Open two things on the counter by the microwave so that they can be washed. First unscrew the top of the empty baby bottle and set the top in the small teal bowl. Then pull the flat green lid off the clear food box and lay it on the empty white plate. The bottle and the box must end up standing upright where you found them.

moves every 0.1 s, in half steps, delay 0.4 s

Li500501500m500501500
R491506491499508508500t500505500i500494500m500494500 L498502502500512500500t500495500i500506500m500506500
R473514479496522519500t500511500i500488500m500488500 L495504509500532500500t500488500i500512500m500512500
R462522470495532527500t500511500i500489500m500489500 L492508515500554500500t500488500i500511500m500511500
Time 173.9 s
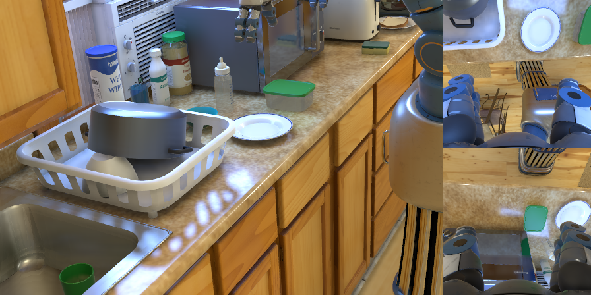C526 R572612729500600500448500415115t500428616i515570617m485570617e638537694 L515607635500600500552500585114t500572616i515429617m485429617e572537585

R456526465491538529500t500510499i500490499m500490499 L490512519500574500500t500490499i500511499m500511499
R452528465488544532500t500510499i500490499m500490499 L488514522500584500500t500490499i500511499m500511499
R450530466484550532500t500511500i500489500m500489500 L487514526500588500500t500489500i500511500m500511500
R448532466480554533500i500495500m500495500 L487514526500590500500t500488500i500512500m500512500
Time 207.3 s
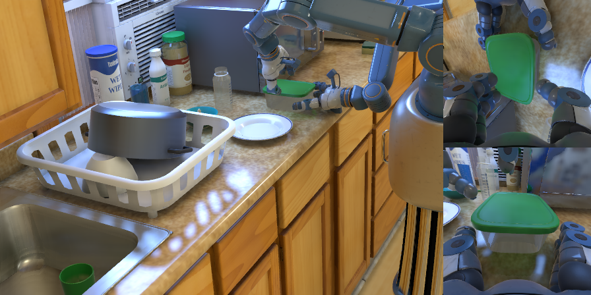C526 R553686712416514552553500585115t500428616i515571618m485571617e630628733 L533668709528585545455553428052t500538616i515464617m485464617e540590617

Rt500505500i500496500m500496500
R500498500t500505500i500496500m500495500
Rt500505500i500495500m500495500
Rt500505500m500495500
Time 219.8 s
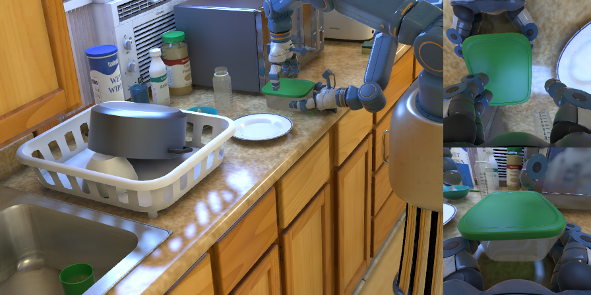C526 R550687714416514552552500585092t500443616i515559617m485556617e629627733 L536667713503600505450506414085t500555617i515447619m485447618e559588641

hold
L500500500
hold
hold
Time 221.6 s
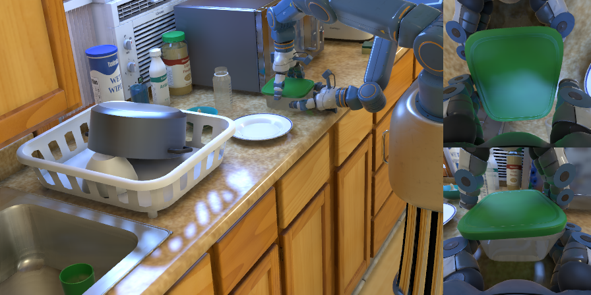C526 R550687714416514552552500585092t500443616i515559617m485556617e629627733 L538676718505600508450509414114t500572615i515430617m485432617e561596645

Li500505501
hold
Li500503501
hold
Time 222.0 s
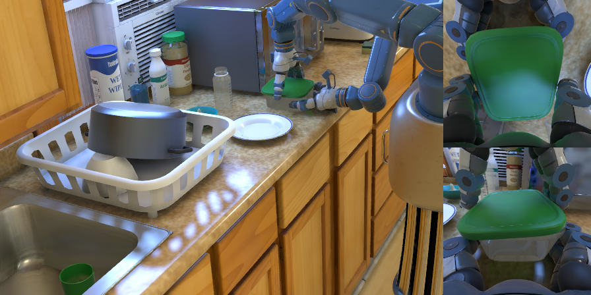C526 R550687714416514552552500585092t500443616i515559617m485556617e629627733 L538676718504600508450509414114t500571616i515431618m485433617e561595645

Lt500497501i500502500m500503501
Lt500499500i500501500m500501500
Lt500499500i500499500m500499500
L500500496t500500501
L497500494m500499500
hold
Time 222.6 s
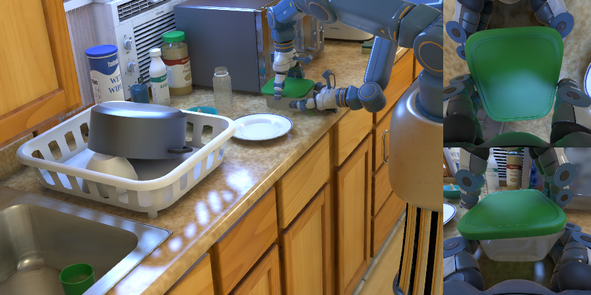C526 R550687714416514552552500585092t500443616i515559617m485556617e629627733 L538676718504600508450509414114t500571616i515432618m485433617e561595645

hold
Lm500504501
Lm500506501
Lm500502501
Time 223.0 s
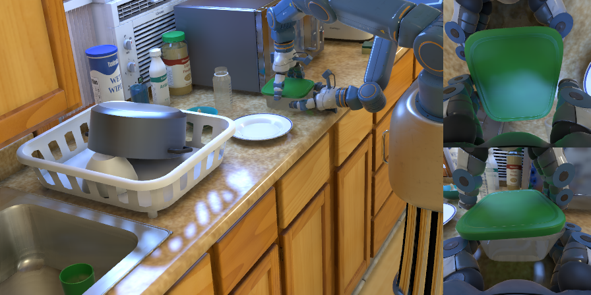C526 R550687714416514552552500585092t500443616i515559617m485556617e629627733 L538676718505600508450509414114t500572616i515430617m485432617e560595645

Lt500496502i500503501m500502501
Lt500495502i500504501m500502501
Lm500504501
Li500503501
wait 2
L502492500494500503500
L502486500487500508500
L502482502485500510500t500496502i500503501m500504502
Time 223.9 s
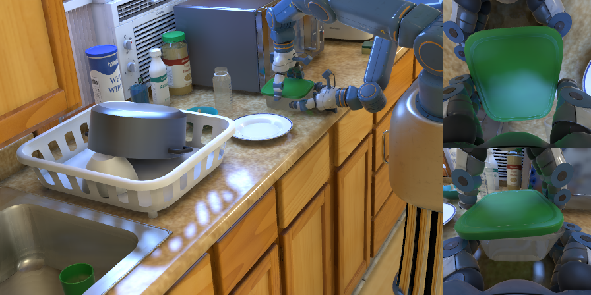C526 R550687714416514552552500585092t500443616i515559617m485556617e629627733 L538676718505600508450509414114t500570616i515432618m485433617e560595645

L502484502487500508500
L502490500493500505500
L500496498t500502498i500500499m500500499
Lt500500498i500502499m500501499
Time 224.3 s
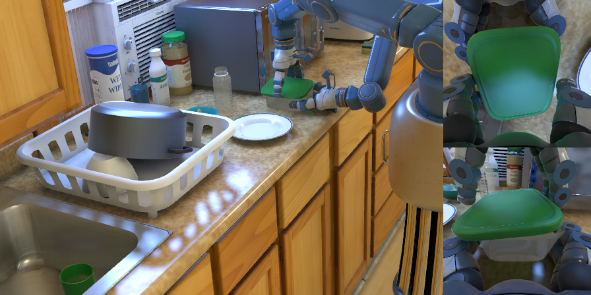C526 R550687714416514552552500585092t500443616i515559617m485556617e629627733 L538674718501600502450502414111t500568617i515433618m485435618e563596647

Li500502499m500501499
Lt500498499i500503499m500503499
Lt500497499i500504499m500503499
Lt500496500i500504500m500504500
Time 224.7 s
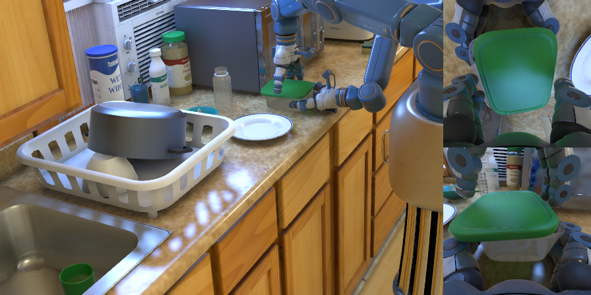C526 R550687714416514552552500585092t500443616i515559617m485556617e629627733 L538672718498600497450497414108t500567618i515435618m485437619e566597650

Lt500496500i500505500m500504500
Lt500496500i500505500m500505500
Lt500496500i500505500
Lt500496500i500505500m500505500
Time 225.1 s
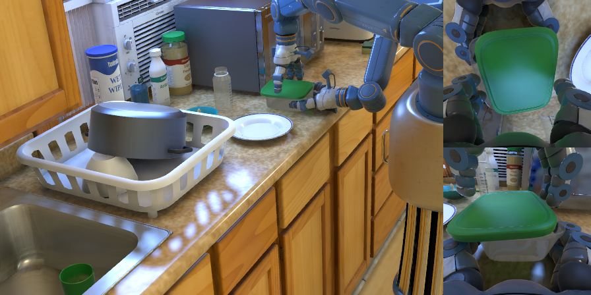C526 R550687714416514552552500585092t500443616i515559617m485556617e629627733 L538672718498600497450497414103t500565616i515439617m485440618e566597650

Lt500496500i500505500m500505500
Rm501476499 Lt500496500i500505500m500505500
Lt500496500i500505500m500505500
Lt500496500i500505500m500505500
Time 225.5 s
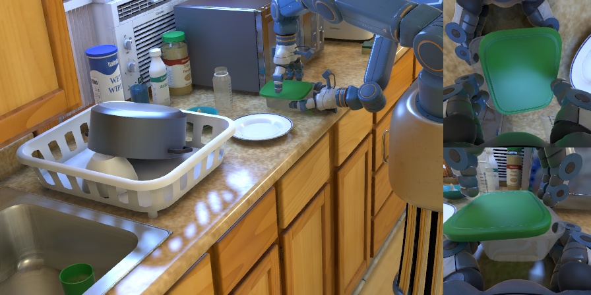C526 R550687714416514552552500585092t500443616i515559617m485556617e629627733 L538672718498600497450497414092t500560616i515444617m485445617e566597650

Lt500496500i500505500m500505500
Lt500496500i500505500m500505500
Lt500496500i500505500m500505500
Lt500496500i500505500m500505500
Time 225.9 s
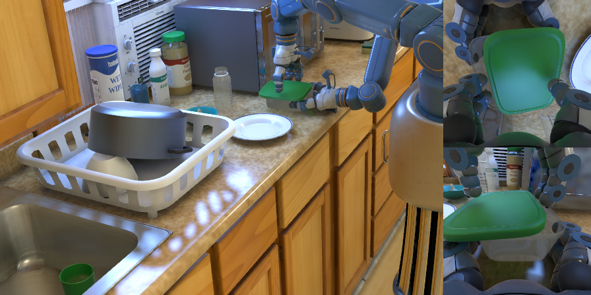C526 R550687714416514552552500585092t500443616i515559617m485556617e629627733 L538672718498600497450497414084t500556616i515449617m485450617e566597650

Lt500496500i500505500m500505500
Lt500496500i500505500m500505500
Lt500496500i500505500m500505500
Lt500496500i500505500m500505500
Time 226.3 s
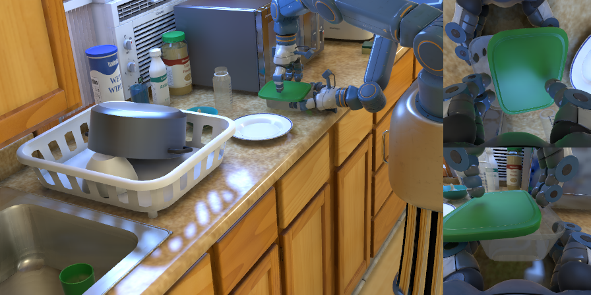C526 R550687714416514552552500585092t500443616i515559617m485556617e629627733 L538672718498600497450497414073t500551616i515455617m485455617e566597650

Lt500495500i500505500m500505500
Lt500495500i500505500m500505500
Lt500495500i500505500m500505500
Lt500495500i500505500m500505500
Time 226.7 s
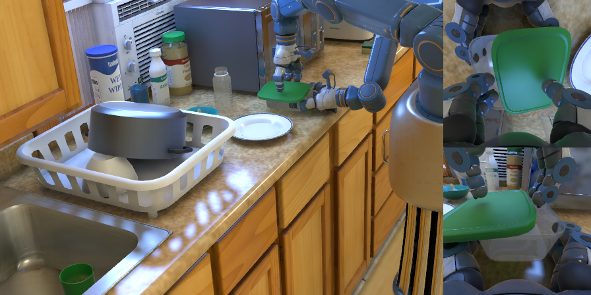C526 R550687714416514552552500585092t500443616i515559617m485556617e629627733 L538672718498600498450497414064t500547616i515460617m485460617e566597650

Lt500495500i500505500m500505500
Lt500495500i500505500m500505500
Lt500494500i500505500m500505500
Lt500494500i500505500m500505500
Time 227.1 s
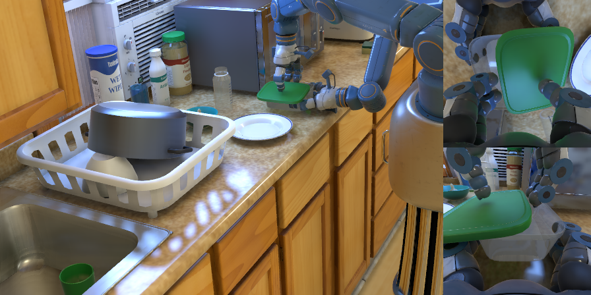C526 R550687714416514552552500585092t500443616i515559617m485556617e629627733 L538672718498600497450497414054t500542616i515465617m485466617e566597650

Lt500494500i500505500m500505500
Lt500494500i500505500m500505500
Lt500494500i500505500m500506500
Lt500494500i500505500m500506500
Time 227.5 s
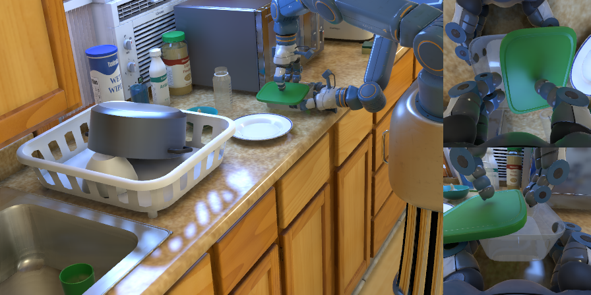C526 R550687714416514552552500585092t500443616i515559617m485556617e629627733 L538672718498600498450497414044t500537616i515469617m485470618e566597650

Lt500494500i500505500m500506500
Lt500494500i500506500m500506500
L500500500t500504500i500494500m500492500
L500504500t500507499i500490499m500488499
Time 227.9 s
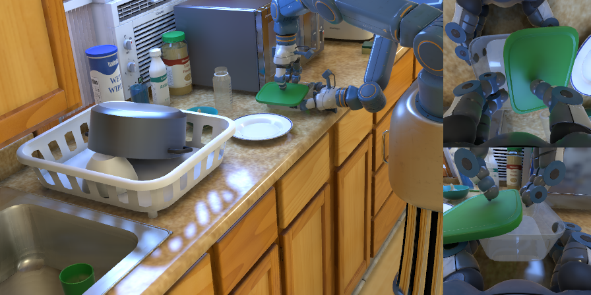C526 R550687714416514552552500585092t500443616i515559617m485556617e629627733 L538672718498600497450497414031t500529616i515475618m485476618e566597650

L502506500t500509499i500489499
L502504502t500508499i500494499m500494499
L504502504i500498500
L507500507t500504500
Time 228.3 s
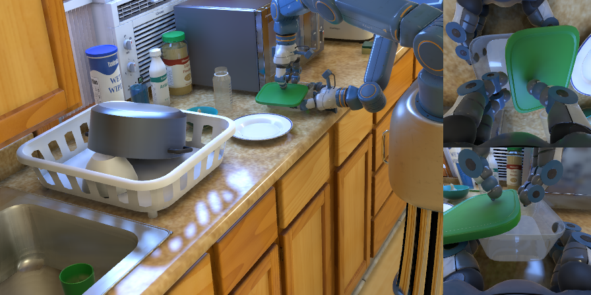C526 R550687714416514552552500585092t500443616i516559617m485556617e629627733 L538672718498600498450497414024t500525617i515478618m485479618e566597650

L507500511
L507498511
L507498509t500499500
L505500505t500497500
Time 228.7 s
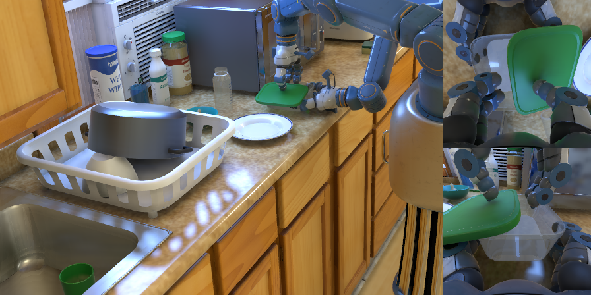C526 R550687714416514552552500585092t500443616i516559617m485556617e629627733 L539673719498600497450497414043t500535615i515469617m485469617e566598650

Lt500496500
Lt500495500
Lt500495500
L502500504504500498500t500504500i500492500m500492500
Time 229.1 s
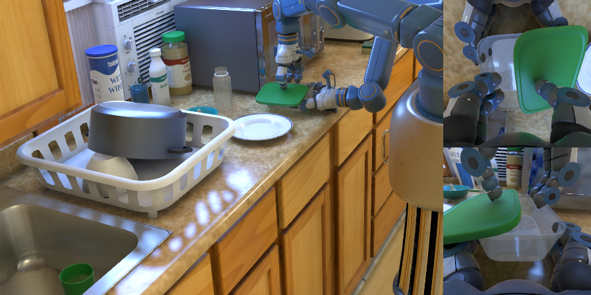C526 R550687714416514552553500585092t500443616i515559617m485556617e629627733 L540673721498600497450497414045t500537615i515469617m485469617e568601652

L505500507512500497500t500507500i500491500m500491500
L509500511516500496500t500505500i500494500m500494500
L510502513512500499500t500509500i500492500m500492500
L510504515508500501500t500505500i500496500m500496500
L512508517507500505500t500509500i500491500m500491500
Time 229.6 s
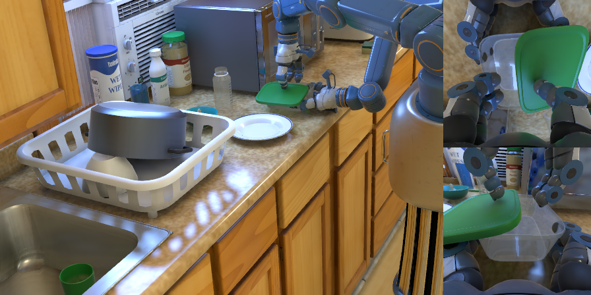C526 R550687714416514552553500585092t500443616i515559617m485556617e629628733 L540672721499600499450498414047t500536616i515467617m485467617e569601652

L512508517505500505500t500504500i500495500m500495500
L512508517505500505500t500508500i500490500m500490500
L510508515505500505500t500511499i500487500m500487500
L510506515505500505500t500512499i500486500m500486500
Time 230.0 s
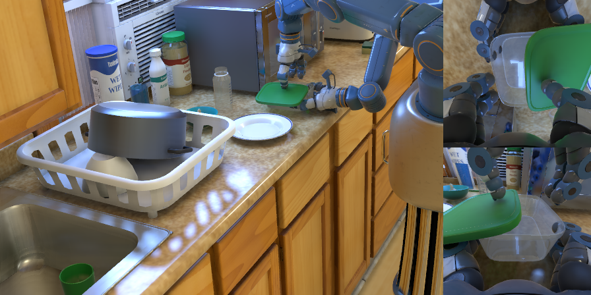C526 R550687714416514552553500585092t500443616i515559617m485556617e629628733 L542672724498600506450504414065t500547616i515459617m485459617e567597650

L510504517505500505500t500510499
L510502519507500505500
L510502517t500502500
L505502509504502502500t500498501
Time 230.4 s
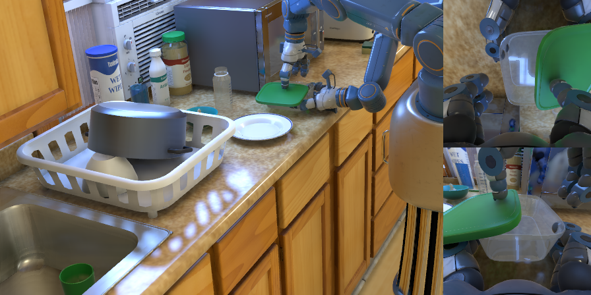C526 R550687714416514552553500585092t500443616i515559617m485556617e629628733 L544672727493599507450503414089t500560615i515448618m485448618e570596652

Lt500495502
L500502500502500500500t500493502
Lt500492503
Lt500491502i500502500m500502500
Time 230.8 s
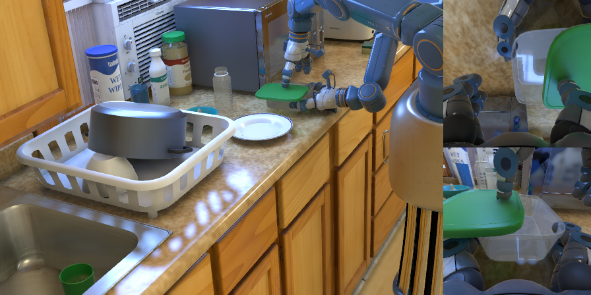C526 R550687714416514552553500585092t500443616i515559617m485556617e629628733 L546673730489599510450503414105t500569614i515441618m485441617e572597654

L500502500t500494502
L500500502t500488503i500507501m500507501
L502500504502500500500t500481503i500513501m500514501
L505502505t500477502i500516501m500516501
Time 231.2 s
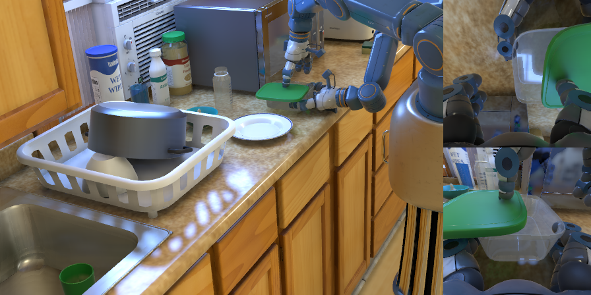C526 R550687714416514552553500585092t500443616i515559617m485556617e629628733 L546672730489599510449503414103t500567614i515441618m485441617e573596654

L505504507504500502500t500481501i500511500m500511500
L505506507t500503499i500492499m500491499
Lt500508498i500488499
Lt500510498
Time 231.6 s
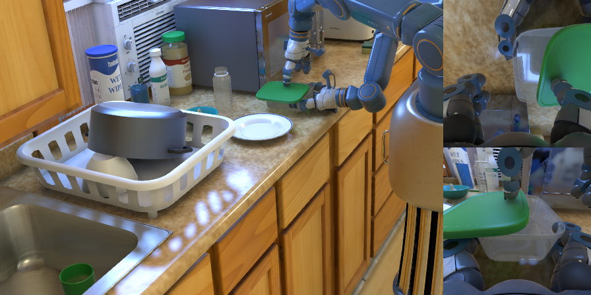C526 R550687714416514552553500585092t500443616i515559617m485556617e629628733 L546672731488599510449503414087t500559617i515449618m485449618e573596654

Lt500508498
L498506498
L498502500
L500496500
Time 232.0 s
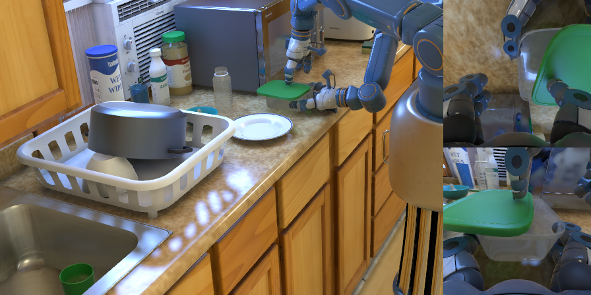C526 R550687714416514552552500585092t500443616i515559617m485556617e629628733 L547671732487599511450503414086t500556616i515447618m485447618e574596654

L497486494t500504500i500496500m500496500
L490476485t500502501
L483476474498504498500i500495500m500495500
L473486457491510493500t500505501i500491500m500491500
